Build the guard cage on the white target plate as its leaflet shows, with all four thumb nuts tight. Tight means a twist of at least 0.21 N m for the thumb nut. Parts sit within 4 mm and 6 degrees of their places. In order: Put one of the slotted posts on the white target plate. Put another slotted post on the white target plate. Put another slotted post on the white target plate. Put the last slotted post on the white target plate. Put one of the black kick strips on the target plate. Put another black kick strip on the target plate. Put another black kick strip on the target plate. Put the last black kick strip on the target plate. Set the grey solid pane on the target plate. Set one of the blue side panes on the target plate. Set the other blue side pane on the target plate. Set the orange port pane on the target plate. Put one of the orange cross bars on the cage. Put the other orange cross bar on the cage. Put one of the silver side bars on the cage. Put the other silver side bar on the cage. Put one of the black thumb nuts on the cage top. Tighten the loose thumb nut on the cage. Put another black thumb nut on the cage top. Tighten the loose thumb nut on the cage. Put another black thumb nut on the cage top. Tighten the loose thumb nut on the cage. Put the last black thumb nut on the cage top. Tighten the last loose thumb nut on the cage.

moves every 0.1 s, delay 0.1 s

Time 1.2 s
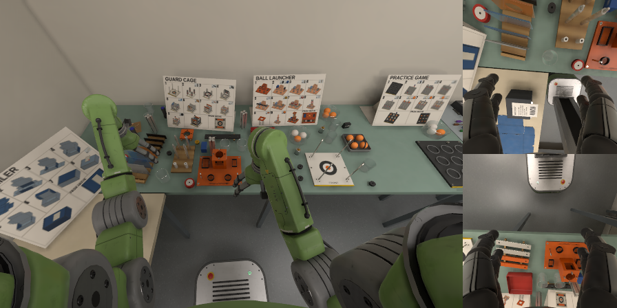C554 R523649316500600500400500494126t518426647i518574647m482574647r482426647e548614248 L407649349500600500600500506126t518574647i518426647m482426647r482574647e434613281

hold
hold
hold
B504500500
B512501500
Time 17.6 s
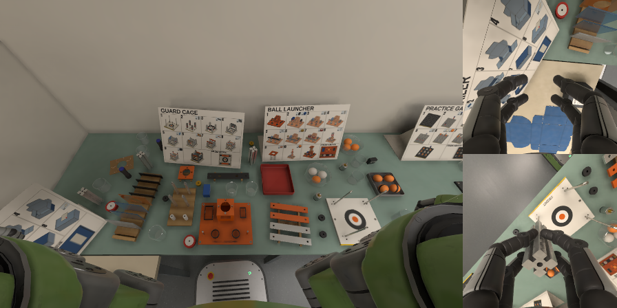C554 R656651288500600500428500569002t519491645i518508646m482508646r482489646e587608260 L344637269500600500600500506040t518528647i518473647m482473647r482527647e412603249

Ri504469481m504470481r504533479
Ri504469481m504470481r504533479
Ri504469481m504470481r504533479
Ri504469481m504470481r504533479
Rt497518490i504469481m504470481r504533479
R500502499i504469481m504470481r504533479
R500507499i504469481m504470481r504533479
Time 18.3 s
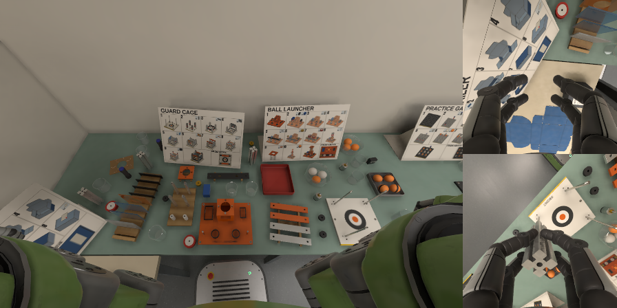C554 R656652288500600500428500569002t519491645i518508646m482508646r482489646e587609260 L344637269500600500600500506040t518528647i518473647m482473647r482527647e412603249

R499516499i504469481m504470481r504533479
R499524499i504469481m504470481r504533478
R500533499i504469481m504470481r504533478
R500539499i504469481m504470481r504533478
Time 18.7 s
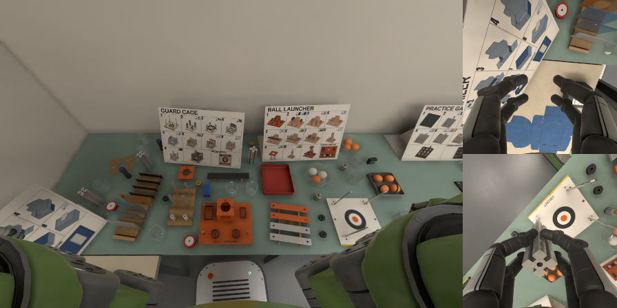C554 R657658288500600500428500569002t519490645i518508645m482508646r482489646e587613260 L344637269500600500600500506040t518528647i518473647m482473647r482527647e412603249

R499542499i504469481m504470481r504533478
R499542500i504469481m504470481r504533478
R499536500i504469481m504470481r504533478
R499528500i504469481m504470481r504533478
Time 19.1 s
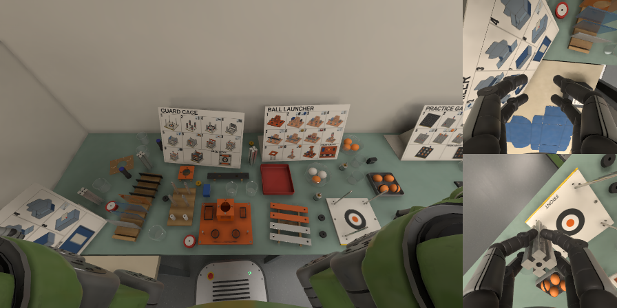C554 R657676288499600500428500569002t519490645i518508645m482508646r482489645e586622259 L344637269500600500600500506040t518528647i518473647m482473647r482527647e412603249

R499519500t497519490i504469481m504470481r504533478
R499511500i504469481m504470481r504533478
R499505500i504469481m504470482r504533479
Ri504469481m504470482r504533479
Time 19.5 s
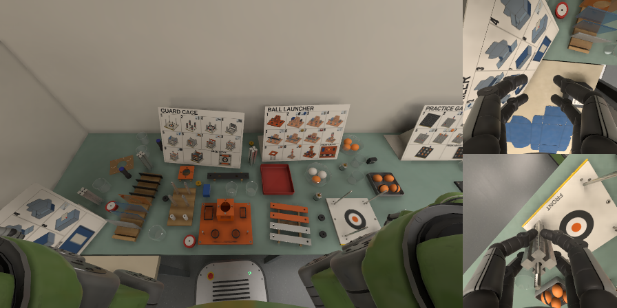C554 R656685288500600500428499569002t519490645i518508645m482508646r482489645e585625259 L344637269500600500600500506040t518528647i518473647m482473647r482527647e412603249

Ri504469481m504470482r504533479
Ri504470481m504470481r504534478
Rt498515493i503476487m503477487r503526485
Rt499505498i501491496m501492496r501510496
R499500500t500499500i500501500m500501500r500499500
Rt500499500m500501500r500499500
Rt500498500i500502500m500502500r500499500
Rt499498500i500502500m500502500r500499500
R500499500t499494500i500507500m500507500r500496500
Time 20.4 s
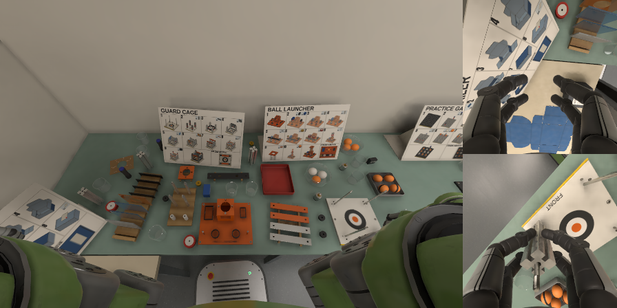C554 R656685288500600500428500569007t520487645i518510646m482510646r482486646e585625259 L344637269500600500600500506040t518528647i518473647m482473647r482527647e412603249

R500494499t499489500i500513500m500514500r500491500
R500486499t499488501i500510501m500511501r500490500
R500474499t500495501r500494500
R500464499t500501500r500499500
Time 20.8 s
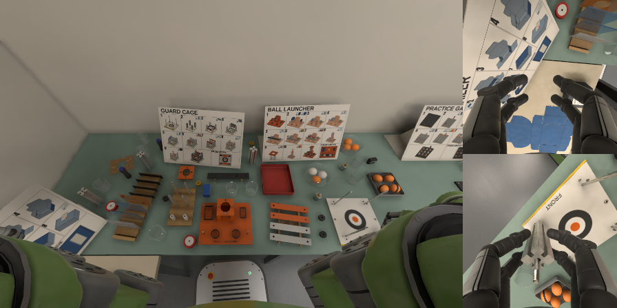C554 R656684288500600500428500569024t519479646i518519646m482519646r482480646e585624259 L344637269500600500600500506040t518528647i518473647m482473647r482527647e412603249

R500459499t500503500
R500460499
R500469500
R501481500
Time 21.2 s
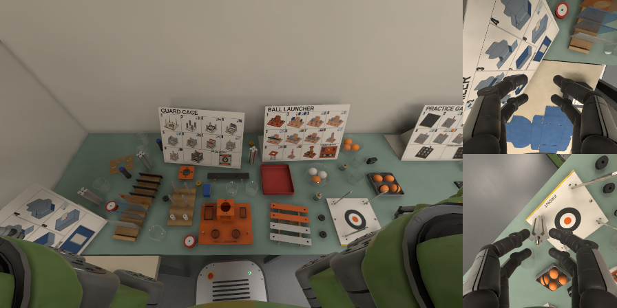C554 R656668288500600501428500569029t519477646i518522647m482523647r482477646e586618259 L344637269500600500600500506040t518528647i518473647m482473647r482527647e412603249

R501492499
R500497499
hold
R500500499
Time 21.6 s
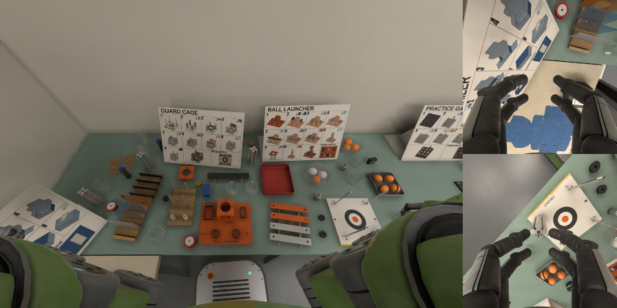C554 R656661288500600500428500569028t518478646i518522647m482523647r482477646e587616260 L344637269500600500600500506040t518528647i518473647m482473647r482527647e412603249

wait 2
B501500505
B504499518
B507499535
B510499550
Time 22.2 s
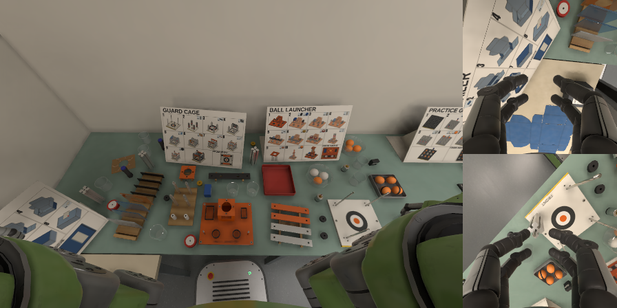C554 R656661288500600501428499569028t518478646i518522647m482523647r482477646e587616260 L344637269500600500600500506040t518528647i518473647m482473647r482527647e412603250

B511498558
B512498559
B511499552
B508499539
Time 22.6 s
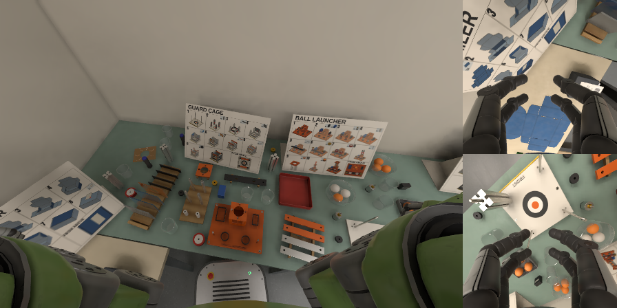C554 R656661288500600500428500569028t518478646i518522647m482523647r482477646e587616259 L344637269500600500600500506040t518528647i518473647m482473647r482527647e412603249

B503499521
hold
hold
hold
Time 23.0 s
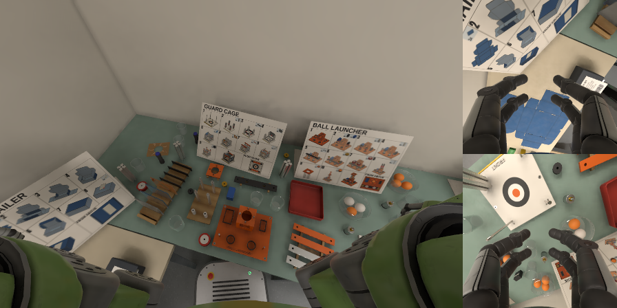C554 R657661287500600500428500569028t518478646i518522647m482523647r482477646e587615259 L344637268500600500600500506040t518528647i518473647m482473647r482527647e413603248

hold
hold
hold
hold
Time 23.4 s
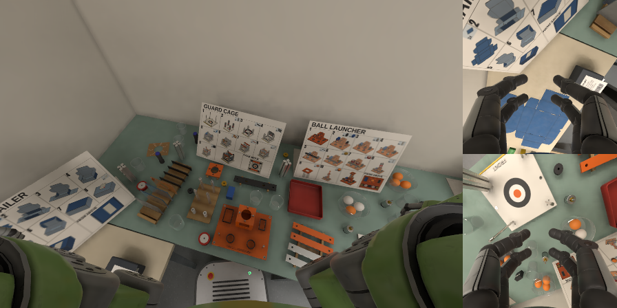C554 R656661288500600500428500569028t518478646i518522647m482523647r482477646e587616260 L344637269500600500600500506040t518528647i518473647m482473647r482527647e412603250

hold
hold
R493498504500496500500
R484496512500490500500
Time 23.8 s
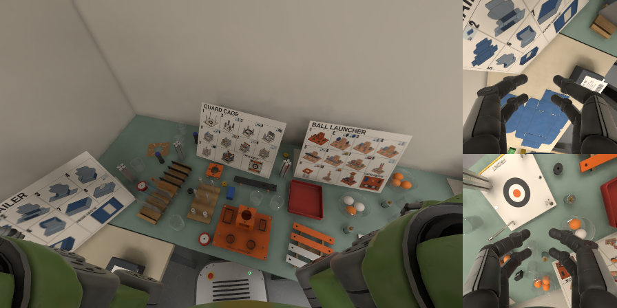C554 R656661288500600500428500569028t518478646i518522647m482523647r482477646e587616260 L344637269500600500600500506040t518528647i518473647m482473647r482527647e412603249

R470493524500482500500
R458491534500475500500
R452489539500471500500
R449489541500470501500
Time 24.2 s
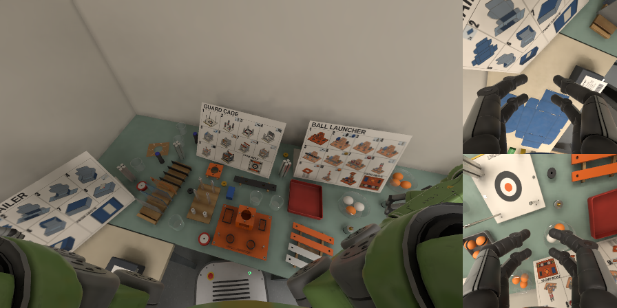C554 R644659298500600500413500549028t518478646i518522647m482523647r482477646e579615261 L344637269500600500600500506040t518528647i518473647m482473647r482527647e412603249

R449489542500469501500
R449489542500468501500
R449489542500468501500
R450489541500469501500
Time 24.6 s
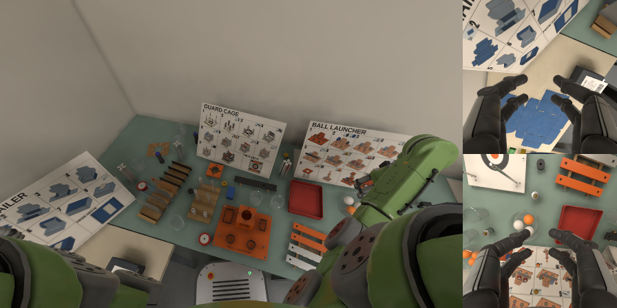C554 R622654316501600500400501504028t518478646i518522647m482523647r482477646e569612264 L344637269500600500600500506040t518528647i518473647m482473647r482527647e413603249

R449489541501469501500
R449488542501469501500
R449488542500469501500
R449488542500469501500
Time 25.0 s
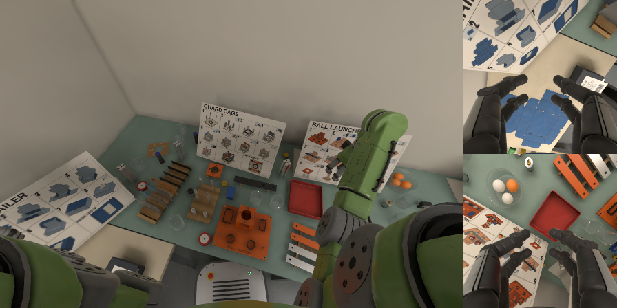C554 R600649334501600499409501458028t518478646i518522647m482523647r482477646e564608270 L344637269500600500600500506040t518528647i518473647m482473647r482527647e413603249

R449488542501469501500
R450489541501469501500
R453492539501470501500
R458498535501474501500
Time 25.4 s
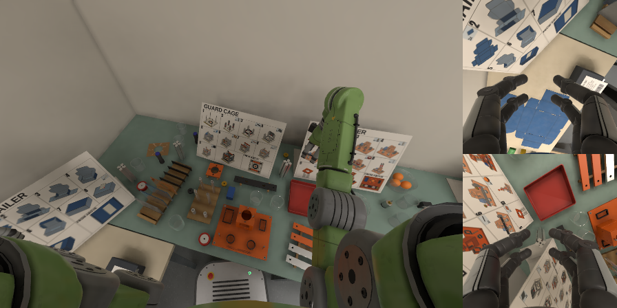C554 R578645353501600499438500422028t518478646i518522647m482523647r482477646e559603281 L344637269500600500600500506040t518528647i518473647m482473647r482527647e413603249

R470513524501482501500
R484529513501489501500
R494541505
R499546501
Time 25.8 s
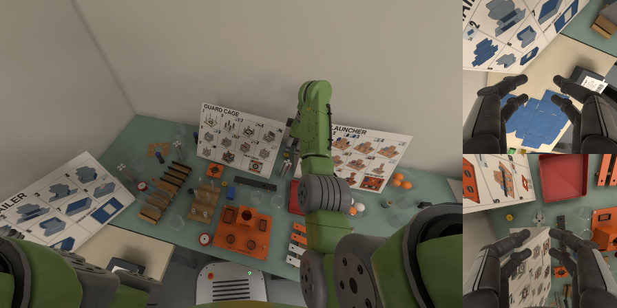C554 R565650363501600498463499407028t518478646i518522647m482523647r482477646e555604289 L344638269500600500600500506040t518528647i518473647m482473647r482527647e413603248

R502537499
R502524499
R502511499
hold
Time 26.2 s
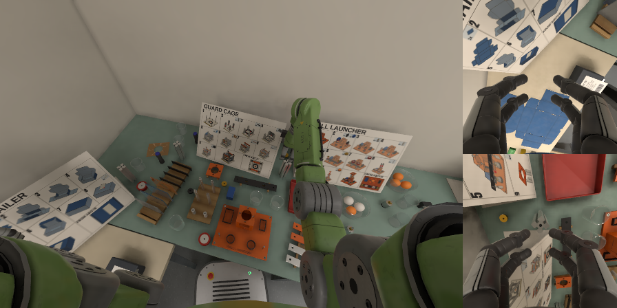C554 R564666364500600499463499407028t518478646i518522647m482523647r482477646e555612289 L344637269500600500600500506040t518528647i518473647m482473647r482527647e413603249

hold
hold
R501500499
hold
R502500499
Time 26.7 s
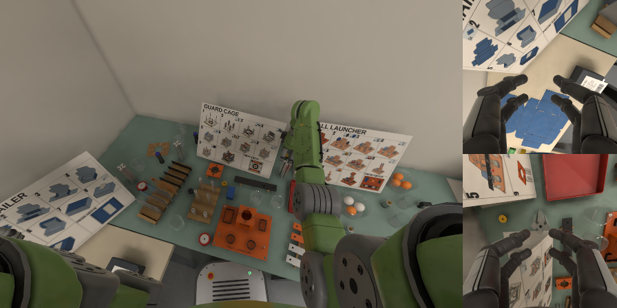C554 R564667364500600500463500407028t518478646i518522647m482523647r482477646e555613288 L344637269500600500600500506040t518528647i518473647m482473647r482527647e413603249

hold
hold
hold
R501491499
R501480499
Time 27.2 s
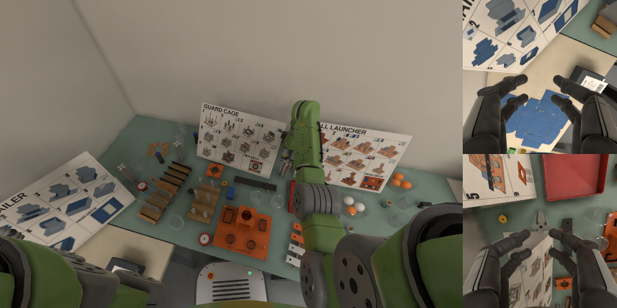C554 R564667364500600500463500407028t518478646i518522647m482523647r482477646e555613288 L344637269500600500600500506040t518528647i518473647m482473647r482527647e413603249

R501466499
R502458498500501500500
R507473495500507500500
R511497492500512501500
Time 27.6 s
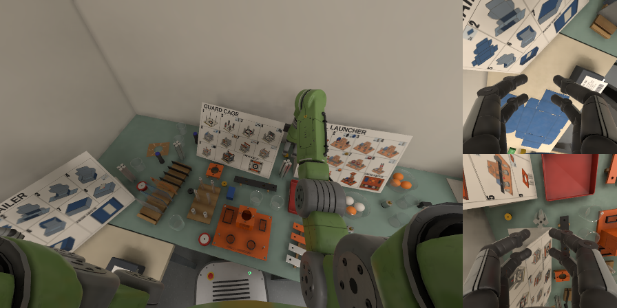C554 R564656364500600500463500407028t518478646i518522647m482523647r482477646e555607289 L344637269500600500600500506040t518528647i518473647m482473647r482527647e413603249

R510523494500509501500
R506541497
R502551499500501500500
R501552499
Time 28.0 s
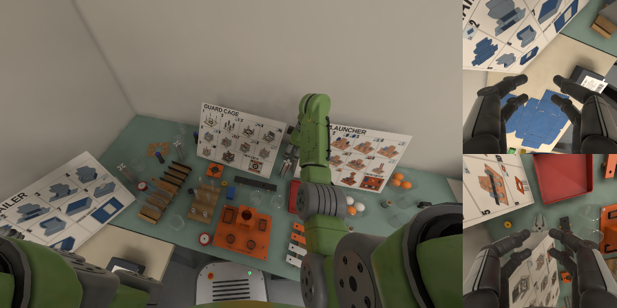C554 R568661362499600500452500412028t518478646i518522647m482523647r482477646e556612287 L344637269500600500600500506040t518528647i518473647m482473647r482527647e413603249

R500549499
R500544499
R500532499
R500520499
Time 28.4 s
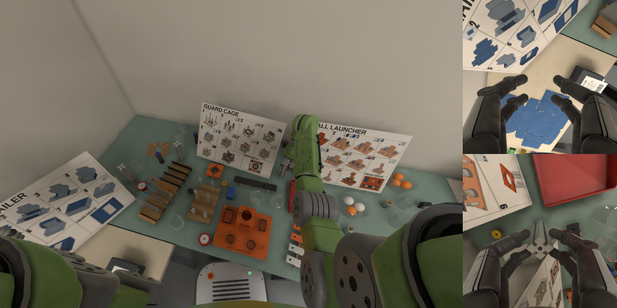C554 R568680362500600499452499413028t518478646i518522647m482523647r482477646e556621286 L344637269500600500600500506040t518528647i518473647m482473647r482527647e413603249

R501509499
R501502499
hold
hold
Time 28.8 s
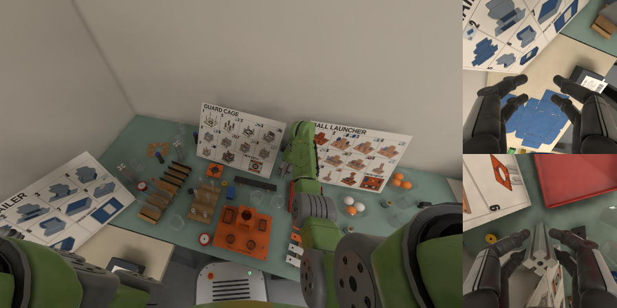C554 R568688362500600500452500413028t518478646i518522647m482523647r482477646e556623286 L344637269500600500600500506040t518528647i518473647m482473647r482527647e413603249

hold
hold
R501501499t500504500i500495500m500495500r500504500
hold
Rt500504500i500494500m500494500r500504500
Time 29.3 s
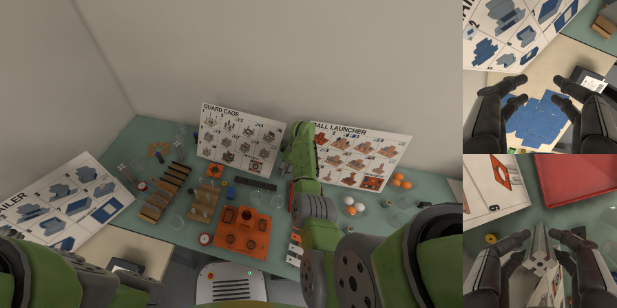C554 R568688362500600500452500412027t518479646i518521647m482522647r482478646e556624286 L344637269500600500600500506040t518528647i518473647m482473647r482527647e413603249

Rt500504500i500494500m500494500r500504500
Rt500504500i500494500m500494500r500504500
Rt500504501i500494500m500494500r500504501
Rt500504500i500494499m500494499r500504500
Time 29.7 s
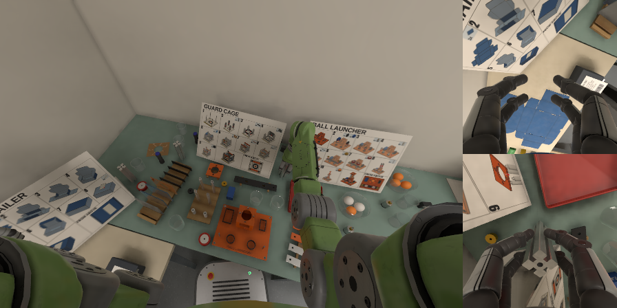C554 R568688362500600500452500412012t518485646i518513647m482514647r482484646e556624286 L344637269500600500600500506040t518528647i518473647m482473647r482527647e413603249

Rt500505500i500494500m500494500r500505500
Rt500501500i500499500m500499500r500503500
R500498499t500509496i500487494m500487494r500514494
R500492499t500518491i500474485m500474485r500526486
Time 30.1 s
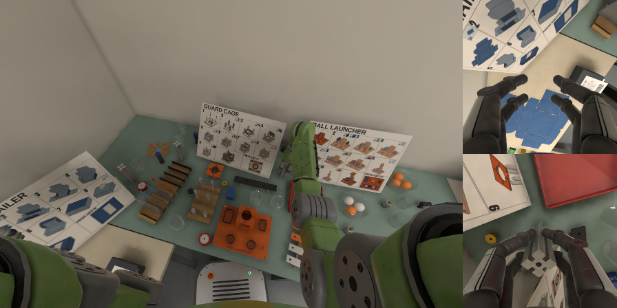C554 R568688362500600500452500412007t519487647i518511648m482512648r482486647e556624286 L344638269500600500600500506040t518528647i518473647m482473647r482527647e413603249

R501481499t500524486i500466477m500465477r500534479
R502464499i500468479m500467479
R504449497t499521488m500468480r500532481
R512444490499502500500
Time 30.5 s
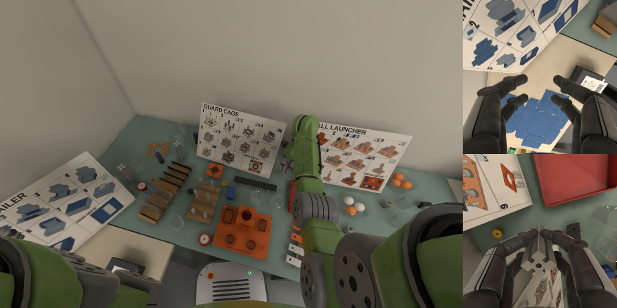C554 R568680362500600501452500412001t520491645i518508645m482508645r482488646e556621285 L344637269500600500600500506040t518528647i518473647m482473647r482527647e413603249

R522446482499503500500
R535457472499505500500
R545468464499506500500
R551480459499507501500
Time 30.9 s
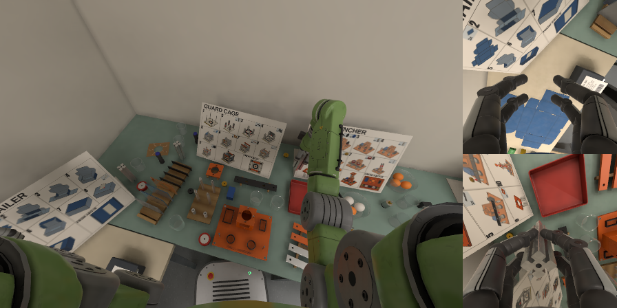C554 R577658355500600501448501415001t520491645i518508645m482508645r482488646e559613281 L344638269500600500600500506040t518528647i518473647m482473647r482527647e413603249

R554488457499507500500
R555492457499508500500
R554493457499508500500e513497484
R554494456498507500500e514499487
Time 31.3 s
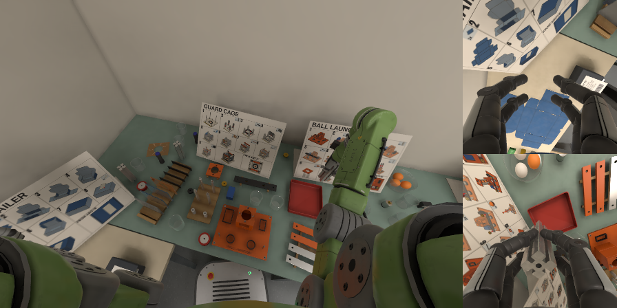C554 R598652338499600501439501421001t520491645i518508645m482508645r482488646e564610271 L344637269500600500600500506040t518528647i518473647m482473647r482527647e413603249

R554494456499507499500
R553493455499508499500
R552493454499508500500e519496491
R553493453499507500500
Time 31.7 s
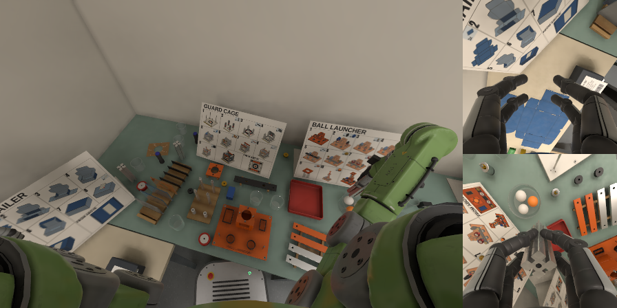C554 R624648316499600501429500429001t520491645i518508645m482508645r482488646e570609266 L344637269500600500600500506040t518528647i518473647m482473647r482527647e413603249

R553494454499507499500
R552493454499508499500
R552493454499508499500
R552493454500507499500
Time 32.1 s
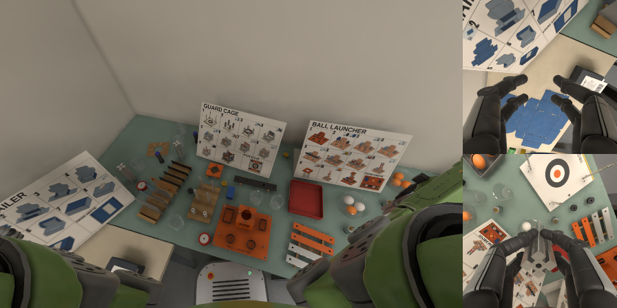C554 R646645297499600500422499438001t520491645i518508645m482508645r482488646e580606262 L344637269500600500600500506040t518528647i518473647m482473647r482527647e412602249

R552493454500507499500
R550494455500507499500
R546496458500507499500t498520490i501469480m501469481r501532481
R535501468499505499500i501469480m501469481r501532481
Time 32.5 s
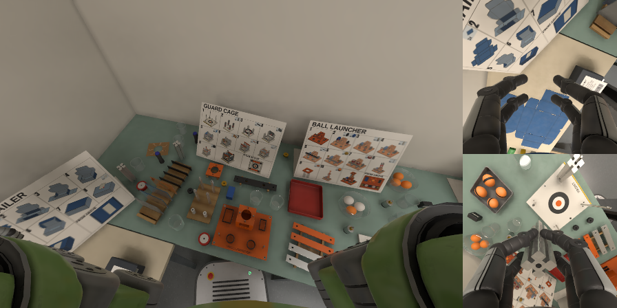C554 R668643278499600501416499446001t520491645i518508645m482508645r482488646e595601258 L344637269500600500600500506040t518528647i518473647m482473647r482527647e412602249

R522504480499503499500i501468480m501469481r501532481
R510504490500502498500i501468480m501469481r501532481
Ri501468480m501469481r501532481
Ri502469480m502469481r502532481
